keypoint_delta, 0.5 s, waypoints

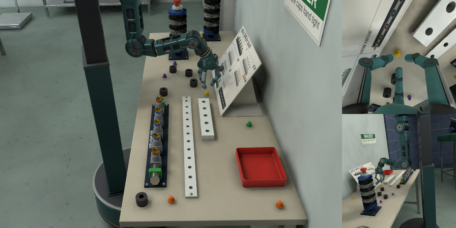R 147 825 1403, -1 100 0, -100 -1 -9, 32, tips 0 -24 152, 21 12 152, -21 12 152. Base. Camera 895, -2 58 81, 100 3 0

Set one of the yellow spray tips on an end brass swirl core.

R503514503506500501497501499t500500500i499500500m501500500 B500500500
